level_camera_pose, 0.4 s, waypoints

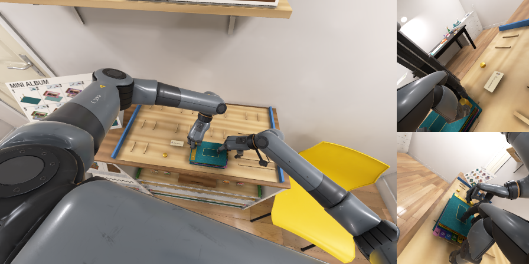R 141 646 311, -15 99 5, -94 -15 30, 47, tips 17 3 123, 27 90 124, 6 44 75, -13 40 67. L -16 635 368, 0 100 0, 48 0 88, 13, tips 17 -32 123, 25 -61 124, 6 -63 124, -14 -43 56. Base. Head 19 56. Camera 704, 0 83 56, 100 0 0
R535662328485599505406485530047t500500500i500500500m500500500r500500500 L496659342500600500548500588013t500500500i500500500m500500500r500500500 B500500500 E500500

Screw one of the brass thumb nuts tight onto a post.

R536663327487599504406486530045t500500499i499496501 L497659342500600500595500531000t499490497i500504499m500505498r500501500 E501500
